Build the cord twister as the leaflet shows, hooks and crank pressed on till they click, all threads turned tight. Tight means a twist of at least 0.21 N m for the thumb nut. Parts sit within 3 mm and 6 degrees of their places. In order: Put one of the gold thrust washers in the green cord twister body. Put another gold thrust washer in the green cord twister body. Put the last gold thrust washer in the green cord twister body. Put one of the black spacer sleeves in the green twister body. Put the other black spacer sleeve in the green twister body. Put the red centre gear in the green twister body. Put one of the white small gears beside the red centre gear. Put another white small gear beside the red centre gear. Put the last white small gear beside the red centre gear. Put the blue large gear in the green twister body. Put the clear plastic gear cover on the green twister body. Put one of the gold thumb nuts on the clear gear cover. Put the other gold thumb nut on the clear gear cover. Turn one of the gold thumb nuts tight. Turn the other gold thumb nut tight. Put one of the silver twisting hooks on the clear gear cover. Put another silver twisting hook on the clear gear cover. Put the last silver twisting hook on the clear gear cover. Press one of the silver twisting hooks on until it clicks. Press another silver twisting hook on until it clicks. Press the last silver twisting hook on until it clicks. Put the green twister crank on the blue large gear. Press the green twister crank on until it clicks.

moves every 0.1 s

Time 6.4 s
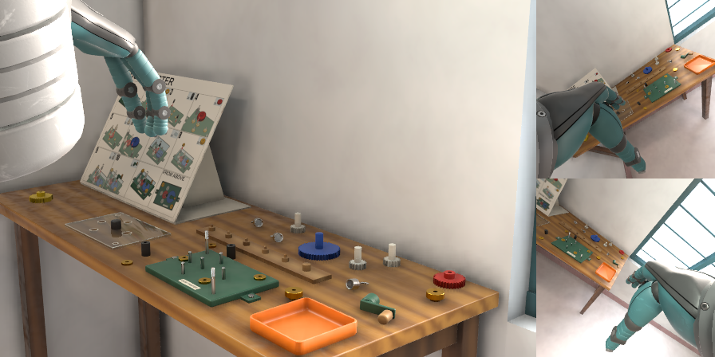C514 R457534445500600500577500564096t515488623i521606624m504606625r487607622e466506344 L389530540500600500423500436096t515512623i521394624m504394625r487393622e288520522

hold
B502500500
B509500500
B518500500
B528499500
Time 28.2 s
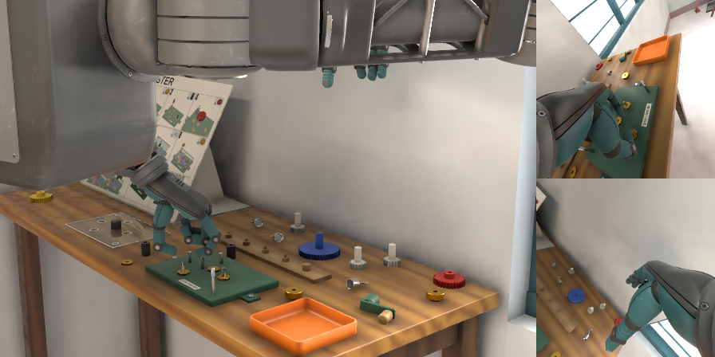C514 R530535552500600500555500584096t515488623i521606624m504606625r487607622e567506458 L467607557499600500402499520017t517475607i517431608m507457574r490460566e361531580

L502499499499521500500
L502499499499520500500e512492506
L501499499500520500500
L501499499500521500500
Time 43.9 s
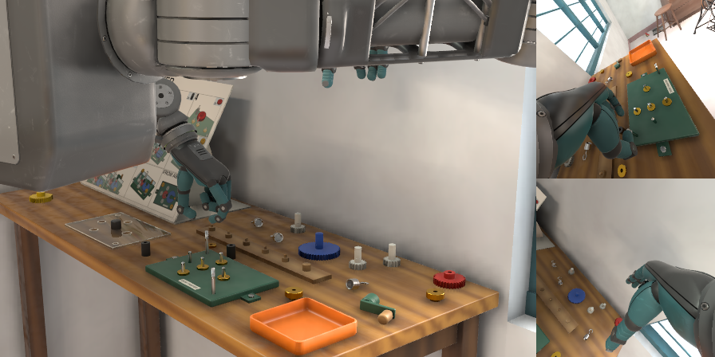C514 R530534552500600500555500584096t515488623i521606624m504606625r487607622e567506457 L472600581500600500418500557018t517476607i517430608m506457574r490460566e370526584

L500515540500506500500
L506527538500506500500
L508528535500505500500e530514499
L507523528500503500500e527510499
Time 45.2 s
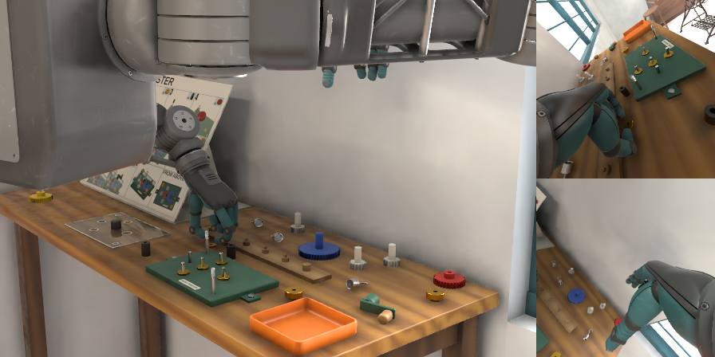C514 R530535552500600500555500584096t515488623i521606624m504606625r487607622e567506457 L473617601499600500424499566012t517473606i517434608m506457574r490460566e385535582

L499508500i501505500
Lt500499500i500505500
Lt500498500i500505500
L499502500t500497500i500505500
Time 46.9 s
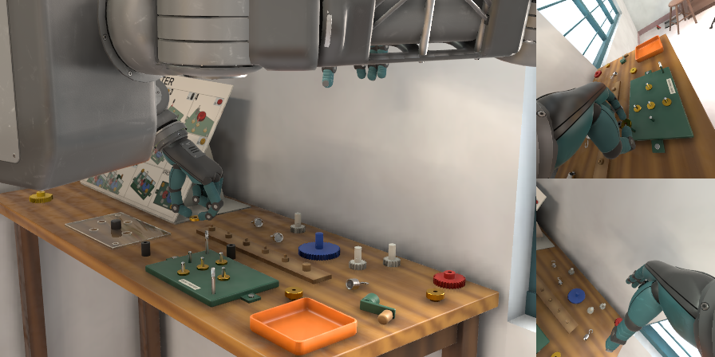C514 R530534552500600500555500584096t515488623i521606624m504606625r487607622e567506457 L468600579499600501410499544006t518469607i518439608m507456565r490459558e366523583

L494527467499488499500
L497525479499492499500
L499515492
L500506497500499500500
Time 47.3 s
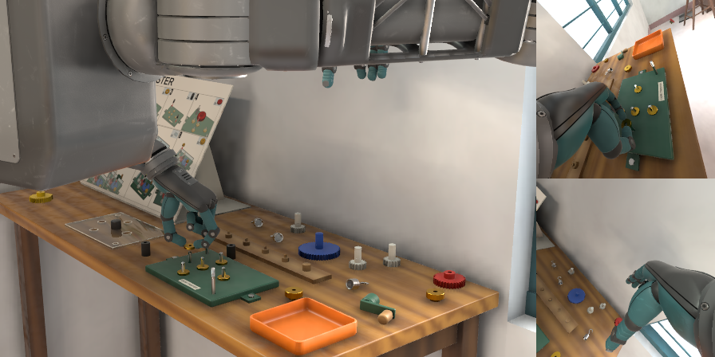C514 R530534552500600500555500584096t515488623i521606624m504606625r487607622e567506457 L467609572500600500407500535007t518469607i518439608m507456564r490458557e363526582

hold
hold
L500506501
L500513501500500501500
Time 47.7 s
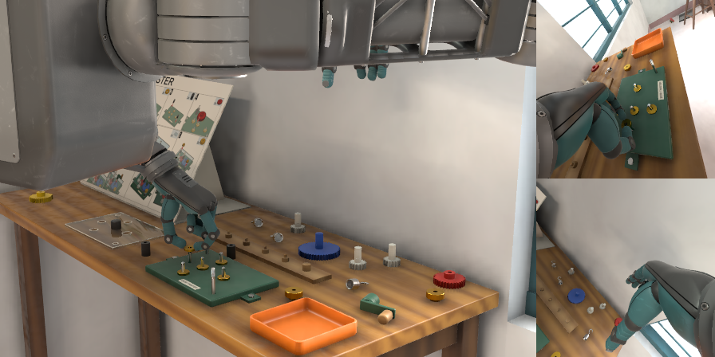C514 R530534552500600500555500584096t515488623i521606624m504606625r487607622e567506457 L467610572500600500406500535007t518469607i518439608m507456564r490458557e363527582

L500517501
L500516500e505505500
L500510500e504501501
hold
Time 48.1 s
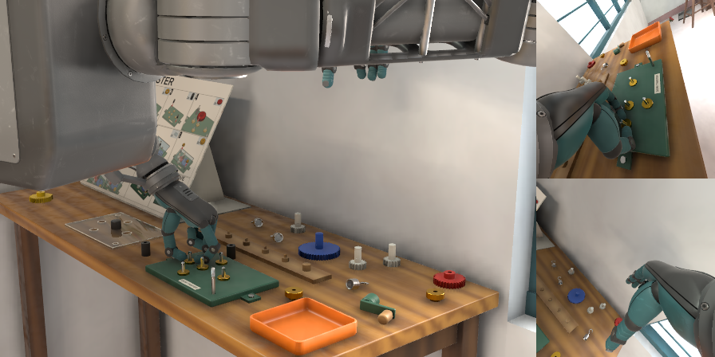C514 R530535552500600500555500584096t515488623i521606624m504606625r487607622e567506458 L467615572499600500407499535007t518469607i518439608m507456564r490458557e365529582

hold
hold
Lt500499499i500502499
Lt500501500i500501500
Lt500502500i500498500
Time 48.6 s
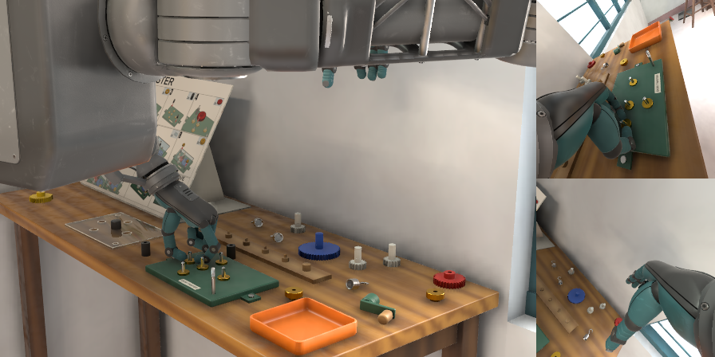C514 R530534552500600500555500584096t515488623i521606624m504606625r487607622e567506458 L467615572499600500406499535007t518469607i518439608m507456564r490458557e366528582

Lt500505501i500495500
Lt499507501i499491500m500501502r500501502
Lt499504500i499494500m500501506r500501505
Lt499502499m500501507r500502506
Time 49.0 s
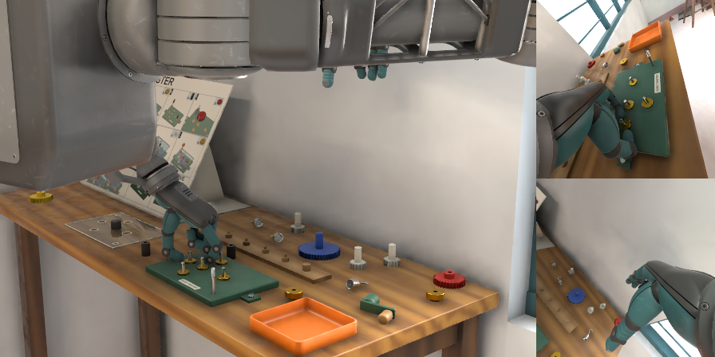C514 R530534552500600500555500584096t515488623i521606624m504606625r487607622e567506458 L467616572499600500406499535017t517475607i517431608m507457568r490459561e366529582

Lt500500499m500500506r500501505
L500494500m500500504r500501504
L500483500
L500474500
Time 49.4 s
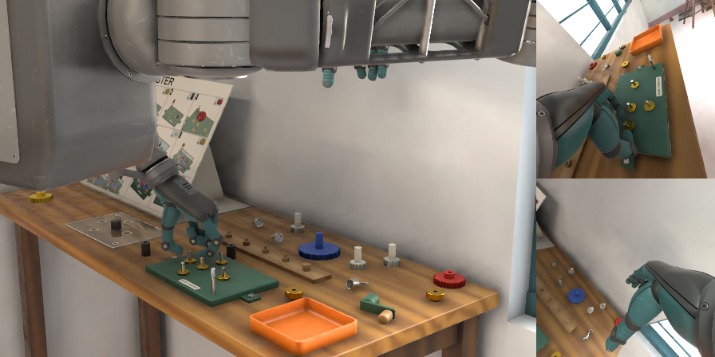C514 R530534552500600500555500584096t515488623i521606624m504606625r487607622e567506458 L467611572499600500406499535016t517475607i517431608m507457574r490460566e365527582

L500472500t500499500
L500479500
L500490500
hold
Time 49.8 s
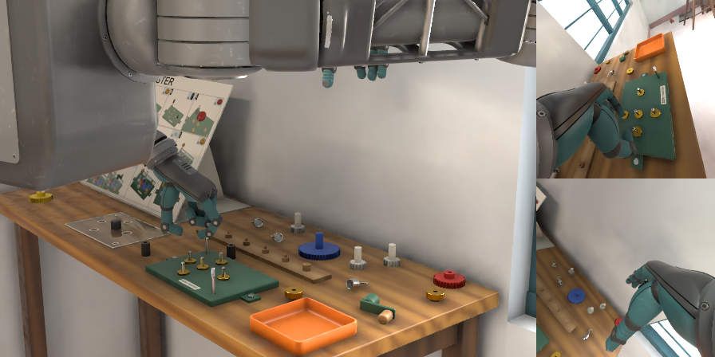C514 R530535552500600500555500584096t515488623i521606624m504606625r487607622e567506457 L467604572499600500406499535016t517475607i517431608m507457574r490460566e362524582

L500500500m500500501
hold
Lt500501501i499499502
Lt501506508i498492510
Lt501519516i498478516
Lt500530515i499471513
Lt500529508i500477505
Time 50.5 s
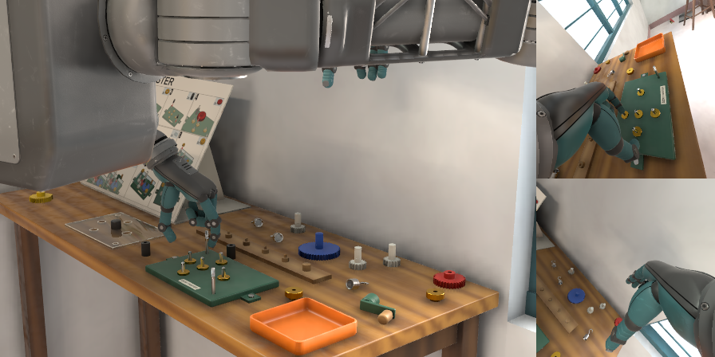C514 R530534552500600500555500584096t515488623i521606624m504606625r487607622e567506458 L467604572499600500406499535045t518493622i514409624m507457574r490460566e363524582

Lt498519501
Lt498508499i501494499
Lt498503499
hold
hold
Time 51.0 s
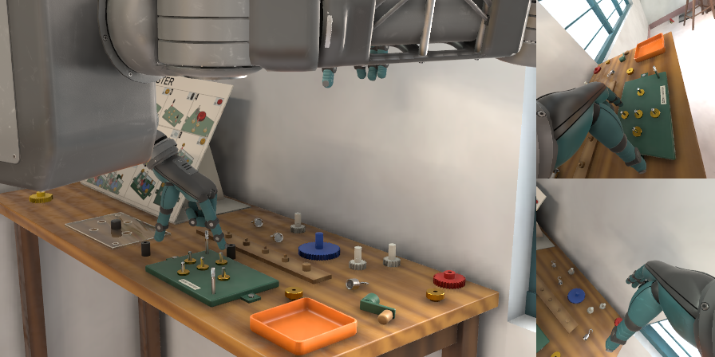C514 R530534552500600500555500584096t515488623i521606624m504606625r487607622e567506458 L467604572499600500406499535072t515512623i516394624m507457574r490460566e363524582

L502496503500502500500t499489501i499511501
L505493505500505500500t500488501
L507490506500507500500t500486501i500514501
L508490506500508500500t500488500i500513500
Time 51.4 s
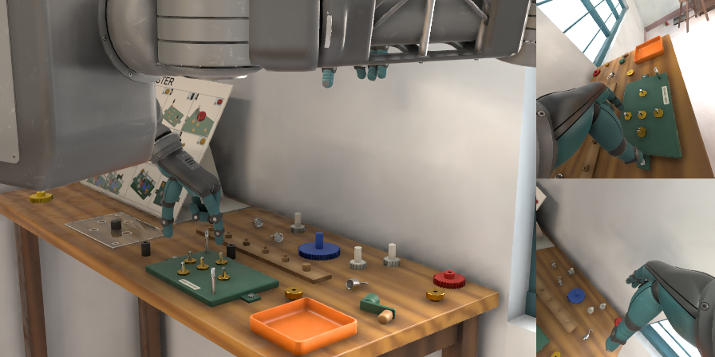C514 R530534552500600500555500584096t515488623i521606624m504606625r487607622e567506458 L469602573499600500409499541053t515500624i515407625m507457574r490460566e364524583

L507490506500508500500t500487500i500513500
L507491507500508500500t500488500i500512500
L507492507500509500500t500489500i500512500
L508492508500509500500t500490500i500512500
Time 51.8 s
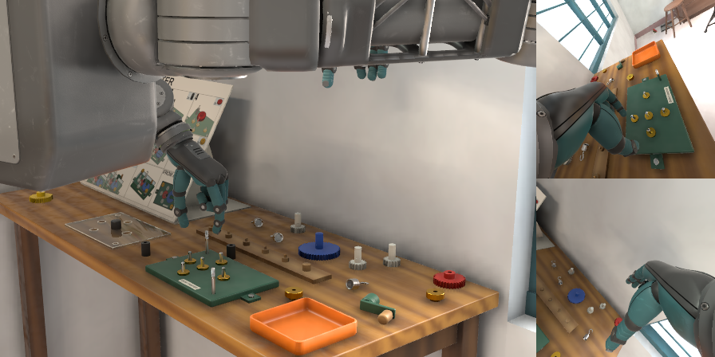C514 R530535552500600500555500584096t515488623i521606624m504606625r487607622e567506458 L472598576499600500414499551030t515485624i515424625m507457574r490460566e368524584

L509493507500510500500t500491500i500505500e514499503
L510495507500510500500t499500500e517500503
L510498508500509500500t500498499i500506499m500500498r500499499e518500503
L510501509500506500500t500497500i500502500m499500500r500500501
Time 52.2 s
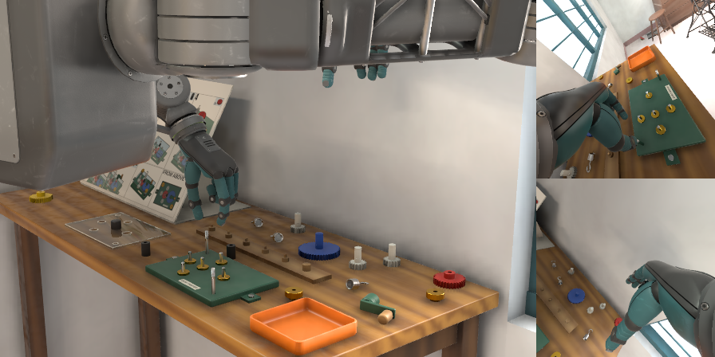C514 R530534552500600500555500584096t515488623i521606624m504606625r487607622e567506458 L475596579499600500422499562021t515479624i515430625m507457574r490460565e374524585

L510503508500503500500i500503500m499500500r500499500
L509505507i500499500r500500501
L508508506t500497499i500503499m500499500r500500499
L507509506t500499500i500499500r500500501
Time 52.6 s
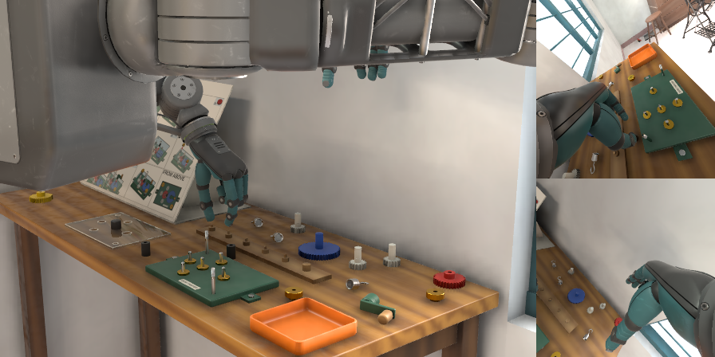C514 R530534552500600500555500584096t515488623i521606624m504606625r487607622e567506458 L479598582499600500424499565016t515475624i515432625m506457574r490460566e379526585

L507510506
L507510505m500500501
L506511504500501500500
L506511504
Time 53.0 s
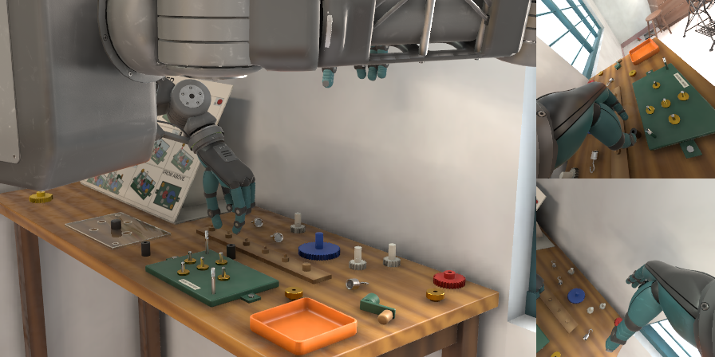C514 R530534552500600500555500584096t515488623i521606624m504606625r487607622e567506458 L482602584499600500424499565016t515475624i515431625m506457574r490459567e383528585

L506511505500500499500r500500499
L506509505
L503506503
hold
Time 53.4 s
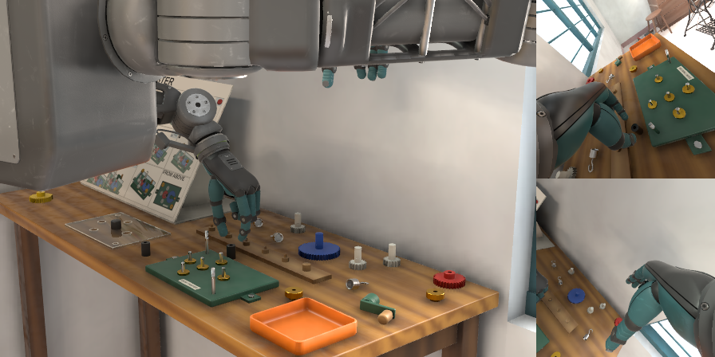C514 R530534552500600500555500584096t515488623i521606624m504606625r487607622e567506458 L484606586500600500424500565016t515475624i515431625m506457574r490459566e386531584

hold
L500500500
L500501500
L498506498
L496512496500500501500t500495500i500504500
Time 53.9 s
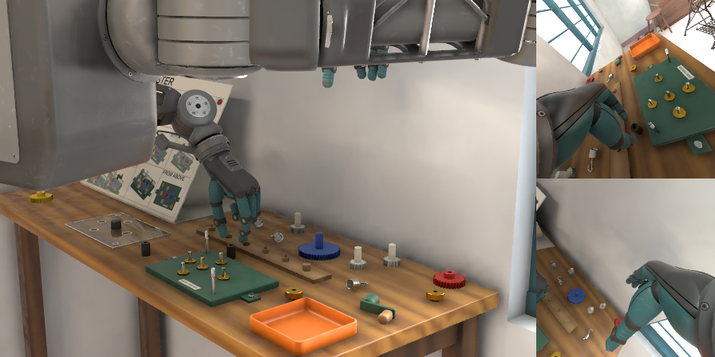C514 R530534552500600500555500584096t515488623i521606624m504606625r487607622e567506457 L484607586500600500424500565016t515475624i515431625m506457574r490459566e386531584

L496515496
L499513498t500495500i500504500
L500508499t500496500i500504500
L500503500t500496500i500504500
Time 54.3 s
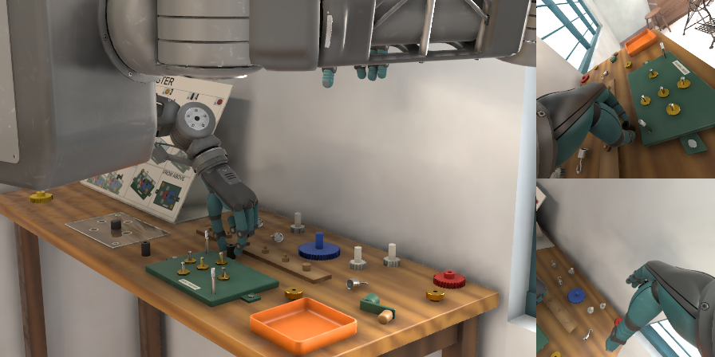C514 R530534552500600500555500584096t515488623i521606624m504606625r487607622e567506457 L483612585499600500424499565008t515469624i516435625m506457574r490459566e386533583

Lt500496500i500505500
Lt500495500i500505500
Lt500497500i500501500
Lt500495498i500505498m500500499
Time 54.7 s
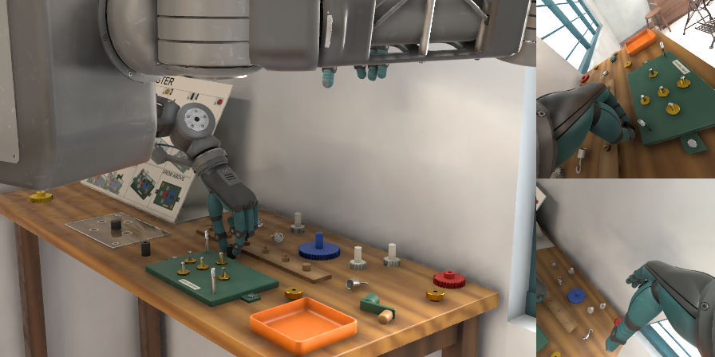C514 R530534552500600500555500584096t515488623i521606624m504606625r487607622e567506458 L483612585499600500424499565004t515466625i515438626m506457574r490459566e386533583

Lt501490496i502510496m500500497r500500497
Lt501486495i502515495
L500498500i502513496m500500497r500500497
L500487500m500500497r500500497e497490503
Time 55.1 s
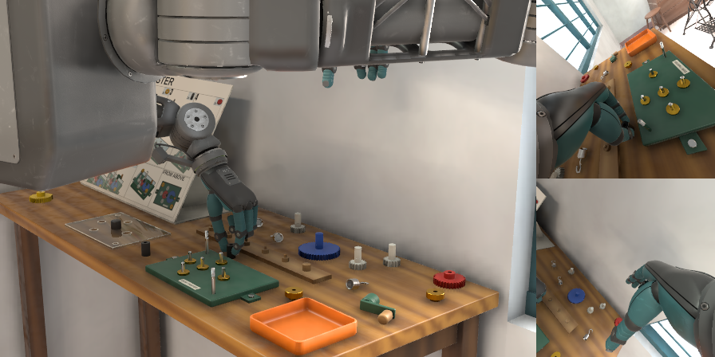C514 R530534552500600500555500584096t515488623i521606624m504606625r487607622e567506458 L483612585499600500424499565002t515465624i516440625m506456572r490459563e386533583

L498474500501498500500m500500497e491483505
L491463499501493500500m500500497r500500497e479477506
L483463496500488500500
L476475494499488500500m500500497r500499497
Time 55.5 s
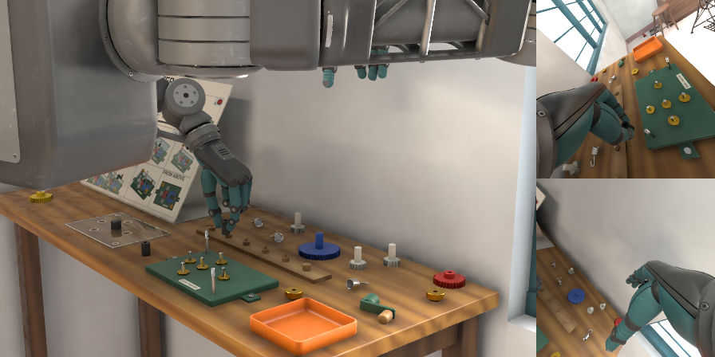C514 R530535552500600500555500584096t515488623i521606624m504606625r487607622e567506457 L480599584499600501418499558002t515465624i516440625m506456568r490459559e378525585

L475490494499491499500
L483499496m500500497r500499498
hold
Lt502486496m500500497r499499499
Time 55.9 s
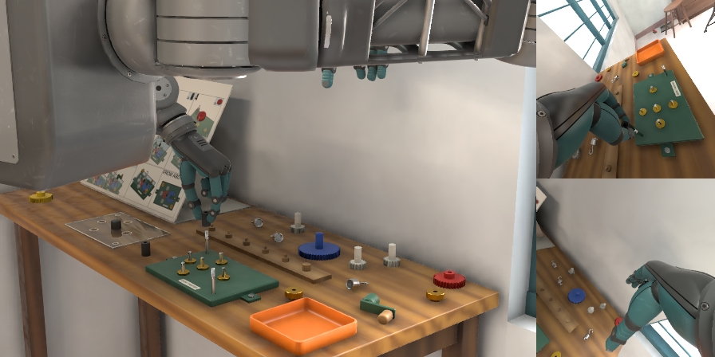C514 R530535552500600500555500584096t515488623i521606624m504606625r487607622e567506457 L472596582500600500414500551002t515465624i516440625m506456565r490458557e369523584

hold
L500501499
L499502498499500501500
L499505498
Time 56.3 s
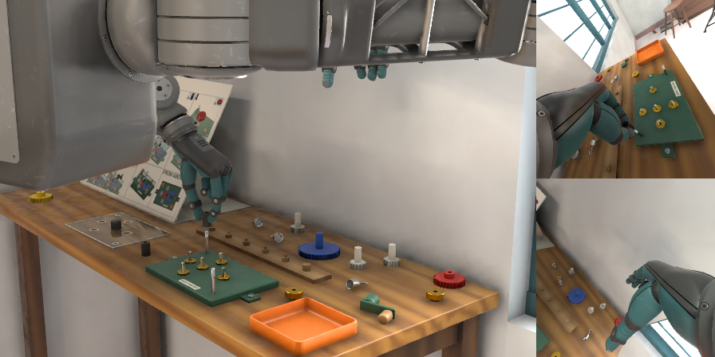C514 R530534552500600500555500584096t515488623i521606624m504606625r487607622e567506458 L473597582500600500414500551002t515465624i516440625m506456563r489457556e369523584

L499511499
L500516500
L500519500
L500520500
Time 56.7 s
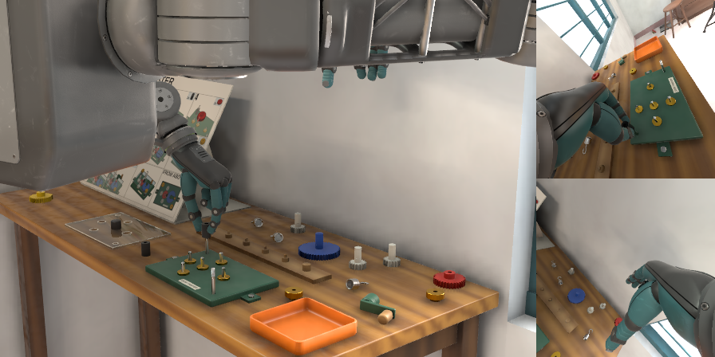C514 R530534552500600500555500584096t515488623i521606624m504606625r487607622e567506458 L472602582499600499414500551002t515465624i516440625m506456563r489457556e370526584

L500519499
L500517500e503505499
L500510500e503502500
L500504500e501500500
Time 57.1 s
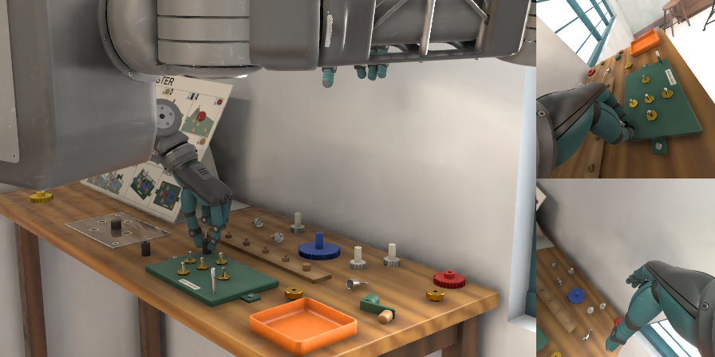C514 R530534552500600500555500584096t515488623i521606624m504606625r487607622e567506458 L472609582499600499414500551002t515465624i516440625m506456563r489457556e372528583

Le500499500
hold
Lt502490497i502510497m500499500
Lt501497499i501503499
Lt500501500i500499500m500501500
Lt500503500i499497500m500501500
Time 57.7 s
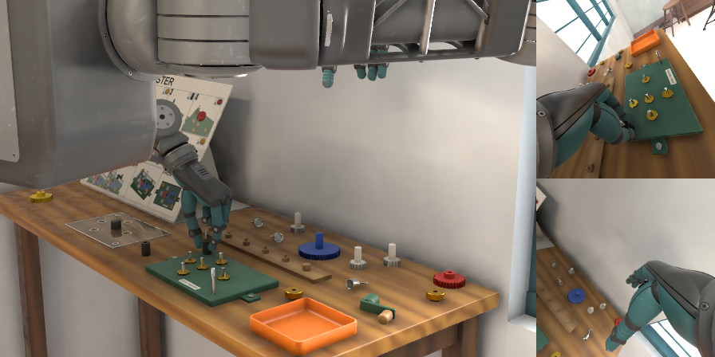C514 R530535552500600500555500584096t515488623i521606624m504606625r487607622e567506457 L472609582499600499414500551004t515466624i516439625m506455563r489457556e372528583

Lt500505500i499495500
Lt500508500i499493500m500499504r500501504
Lt500506500i500496500m500500504r500501505
Lm500501508r501501505
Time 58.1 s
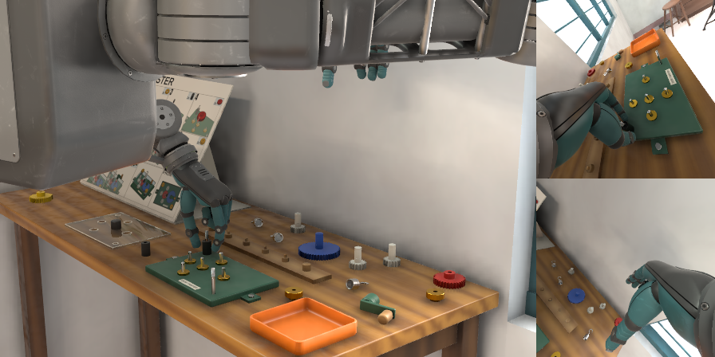C514 R530535552500600500555500584096t515488623i521606624m504606625r487607622e567506457 L472609582499600499414500551014t515473624i515432625m506456566r489458560e372528583

L500498500m500500505r501501505
L500488500m500499504r500501505
L498477499t500501500i499499500m500500502
L492467495m500500502
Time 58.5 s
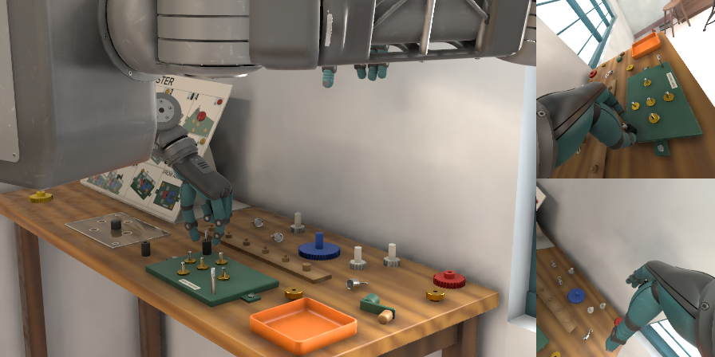C514 R530534552500600500555500584096t515488623i521606624m504606625r487607622e567506457 L472605582500600499414500551015t515474624i515432625m507456571r490460565e371526584

L485464491499499500500m500500502
L476468491499497500500m500500502
L469478495500494500500
L467498507500489500500i500501500e464490489
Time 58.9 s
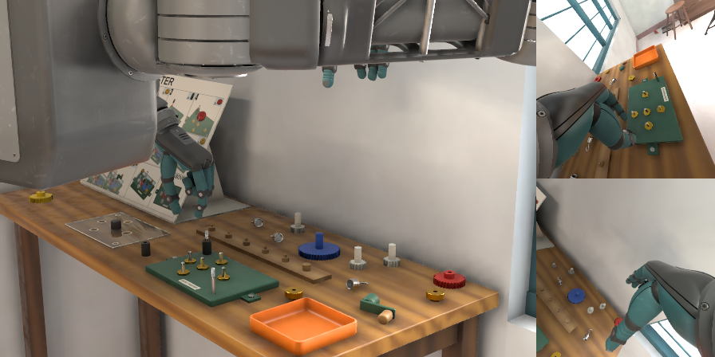C514 R530534552500600500555500584096t515488623i521606624m504606625r487607622e567506457 L463592579500600499412500547016t515475624i515431626m507457574r490460566e359520582

L467517518500485500500e469496488
L468528524500484500500e474500488
L470529524500484500500
L475526520500487500500
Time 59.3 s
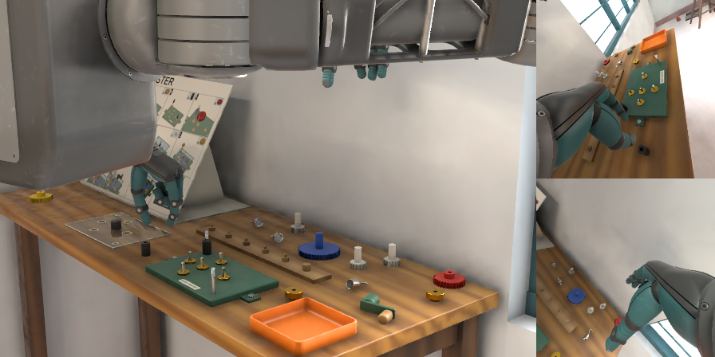C514 R530534552500600500555500584096t515488623i521606624m504606625r487607622e567506457 L450601587500600499404500527016t515475624i515431626m507457574r490460566e348520577

L481519515501490500500
L490510508
hold
hold
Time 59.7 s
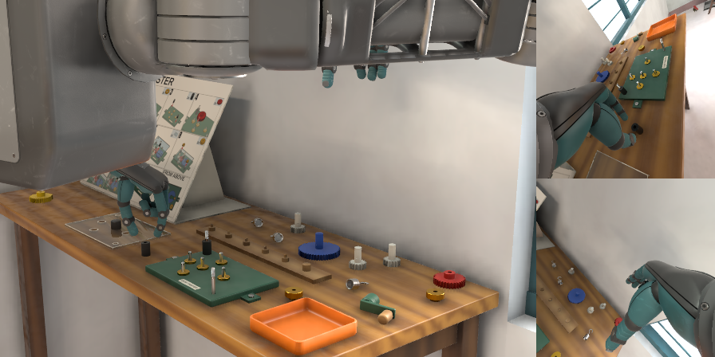C514 R530535552500600500555500584096t515488623i521606624m504606625r487607622e567506457 L445606591500600500402500519016t515475624i515431626m507457574r490460566e345520575

hold
hold
L499506497500499501500
L499513495t500495500i500506500
L499516494
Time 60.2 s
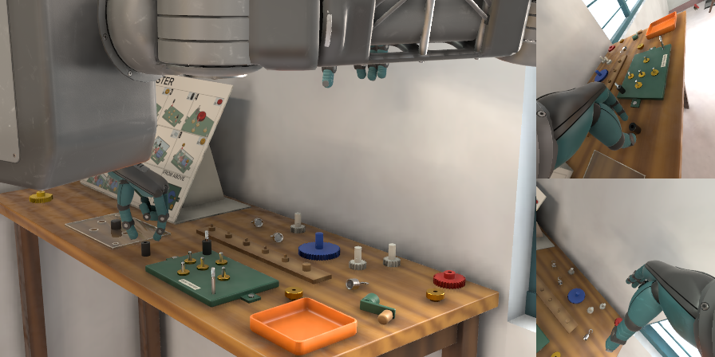C514 R530534552500600500555500584096t515488623i521606624m504606625r487607622e567506457 L445608590499600500402499518014t515474624i515432626m507457574r490460566e345521575

L499513497t500495500i501506500
L499508499t500496500i501506500
Lt500496500i501506500
Lt500496500i500506500
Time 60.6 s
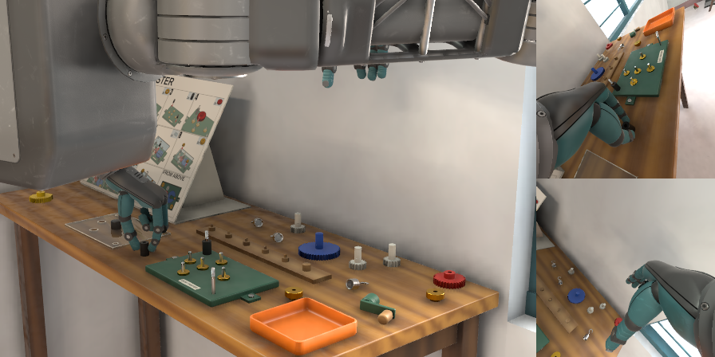C514 R530534552500600500555500584096t515488623i521606624m504606625r487607622e567506457 L445612589499600500402499518005t515468625i516440626m507457574r490460566e346522575

Lt500497499i500504499
Lt501492497i501509496m500500498r500500498
Lt501486495i502513494m500500497r500500497
Lt502485495i503514495m500500497
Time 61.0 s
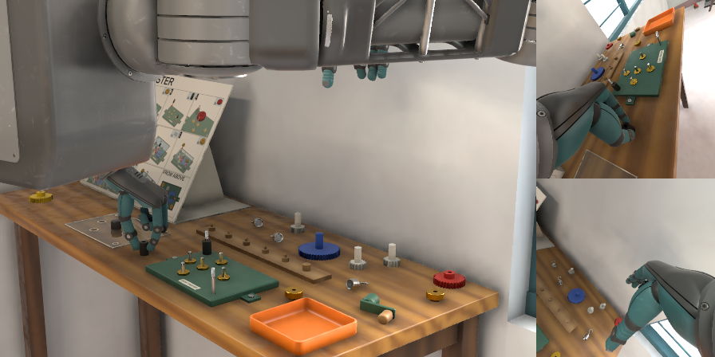C514 R530535552500600500555500584096t515488623i521606624m504606625r487607622e567506457 L445612589499600500402499518004t515468624i516442625m507456572r490459564e346522575

Lm500500497r500500497
L501498500m500500497r500500497
L503489497m500500497
L506480491t502487496m500500497r500499497
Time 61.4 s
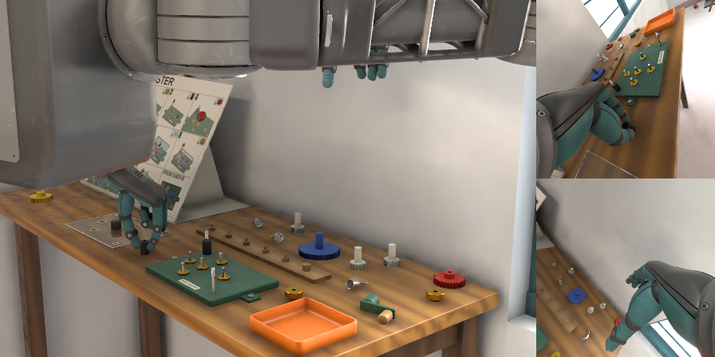C514 R530535552500600500555500584096t515488623i521606624m504606625r487607622e567506457 L445611589499600500402499518003t515467624i517442626m507456569r490459561e345522575

L515479478
L523484464m500500497r500499497e509497506
L529488455e516500509
L530488454m500500497r500499498e520502510
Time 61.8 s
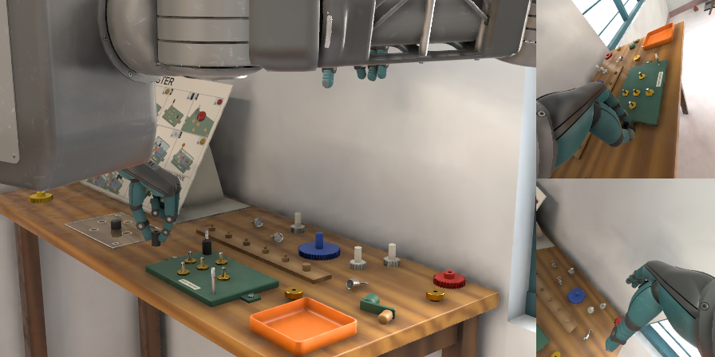C514 R530535552500600500555500584096t515488623i521606624m504606625r487607622e567506458 L453603576499600501402499518003t515467624i517442626m507456565r490458557e348521577

L530488455
L530487454
L530487454m500499499r500499499
L530488454
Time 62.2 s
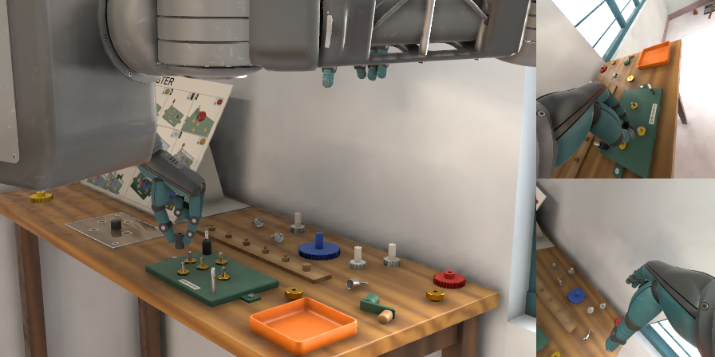C514 R530534552500600500555500584096t515488623i521606624m504606625r487607622e567506458 L466598558499600501402499518003t515467624i517442626m507456563r490457556e359524581

L529490455
L528493457
L523499465500501499500e534513503
L517503474
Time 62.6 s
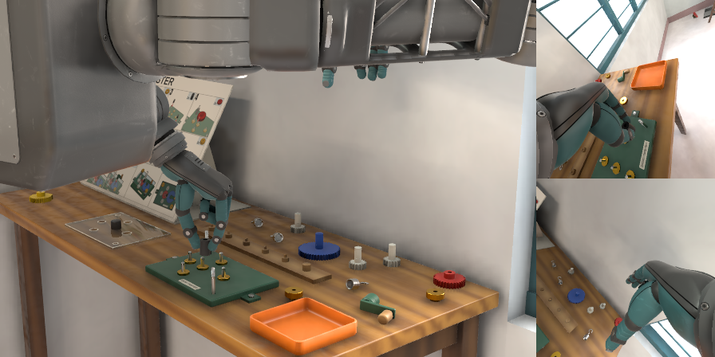C514 R530535552500600500555500584096t515488623i521606624m504606625r487607622e567506458 L476596542499600501402499518003t515467624i517442626m507455563r490457556e373530583

L509504486
Lt504487496i501513495
hold
hold
